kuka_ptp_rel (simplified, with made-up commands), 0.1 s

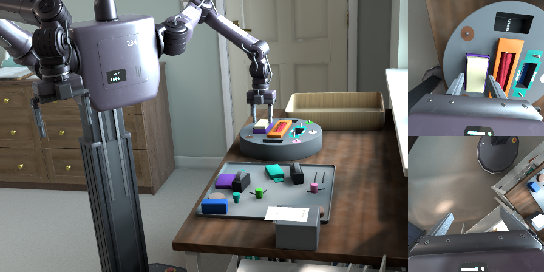R joints -10 134 22 118 -72 41 138, 399 -314 400, 0 0 -100, 0 100 0, 110. L joints 68 131 -109 104 -52 6 4, 80 608 113, 0 0 -100, 85 52 0, 56. Torso joints 757. Base. Camera 1628 -737 778, -78 53 -33, 58 81 -9

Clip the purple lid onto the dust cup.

L: PTP_REL {A1 -0.49, A2 0.43, A3 1.96, A4 1.62, A5 -1.42, A6 -0.09, A7 1.22}
L: GRIP(62.7)
